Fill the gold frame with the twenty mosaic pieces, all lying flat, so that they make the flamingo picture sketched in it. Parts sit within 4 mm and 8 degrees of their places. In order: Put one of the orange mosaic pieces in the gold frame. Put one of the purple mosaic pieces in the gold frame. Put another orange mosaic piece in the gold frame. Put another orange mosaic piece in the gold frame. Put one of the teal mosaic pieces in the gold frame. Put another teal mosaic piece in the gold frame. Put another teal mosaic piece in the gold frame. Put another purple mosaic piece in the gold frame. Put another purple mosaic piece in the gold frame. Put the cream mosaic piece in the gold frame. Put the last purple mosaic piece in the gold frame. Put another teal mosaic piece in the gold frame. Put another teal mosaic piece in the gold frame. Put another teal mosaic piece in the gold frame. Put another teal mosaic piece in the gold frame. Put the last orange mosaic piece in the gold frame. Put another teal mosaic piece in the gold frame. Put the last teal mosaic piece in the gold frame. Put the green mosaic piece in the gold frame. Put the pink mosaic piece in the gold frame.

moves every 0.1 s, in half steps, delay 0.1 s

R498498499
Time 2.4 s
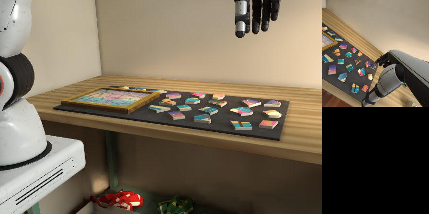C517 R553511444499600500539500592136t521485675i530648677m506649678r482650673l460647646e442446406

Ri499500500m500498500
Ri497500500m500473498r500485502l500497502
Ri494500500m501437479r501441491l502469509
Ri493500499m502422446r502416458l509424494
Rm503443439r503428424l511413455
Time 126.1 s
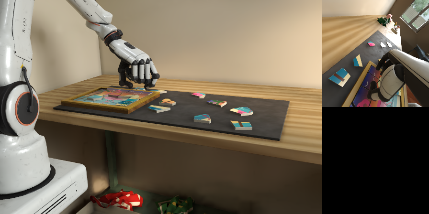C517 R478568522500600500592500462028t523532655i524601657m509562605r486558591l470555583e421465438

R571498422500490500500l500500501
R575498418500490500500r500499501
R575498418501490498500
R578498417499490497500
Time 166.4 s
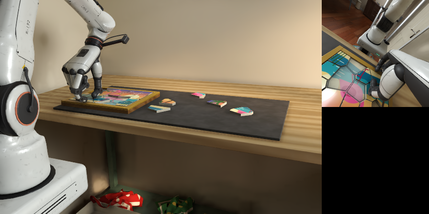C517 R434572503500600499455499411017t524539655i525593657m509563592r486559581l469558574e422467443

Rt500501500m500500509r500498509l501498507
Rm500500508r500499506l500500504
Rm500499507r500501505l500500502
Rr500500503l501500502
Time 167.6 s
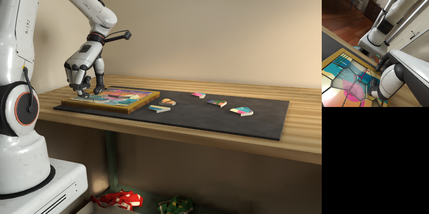C517 R437568503500600499457499410018t524539655i524595657m509561605r486557594l470555585e422467443

R585500502500490500500i499507503
R598500501501488498500
R605500502501486498500
R605500502501486498500
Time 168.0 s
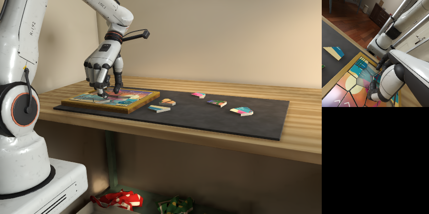C517 R456568504500600500464500407031t523530658i523603659m509561605r486557594l470555585e427469445

R603500501501486498500
R603498501499486497500
R605498502499486497500
R602500503502486496500
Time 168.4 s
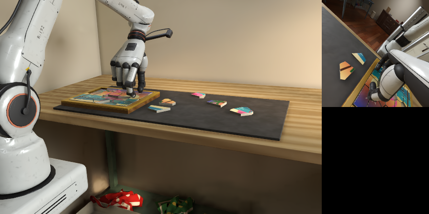C517 R476568504499600499473499404031t522530658i523603659m509561605r486557594l470555585e436474450

R590500501502488496500
R572500502502490496500
R550506501
R530510501499496497500
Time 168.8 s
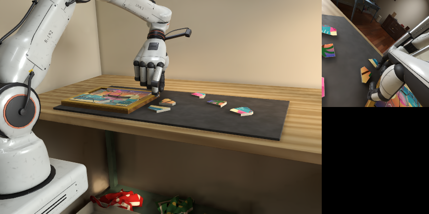C517 R497568505499600500482500402031t522530658i523603659m509561605r486557594l470555585e443479453

R513508500
hold
hold
hold
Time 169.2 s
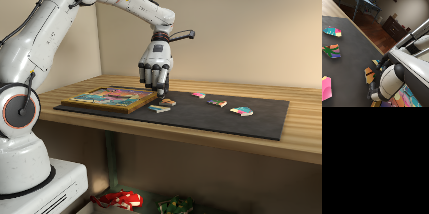C517 R500570505500600499483499401031t522530658i523603659m509561605r486557594l470555585e445481455

hold
hold
hold
R498498499
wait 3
R500506500
R500514500
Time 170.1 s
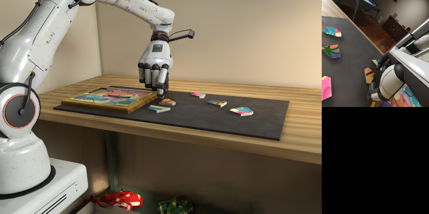C517 R500570505500600499483499401031t522530658i523603659m509561605r486557594l470555585e445481455

R499520497
R499522497
R501518498
R500512500
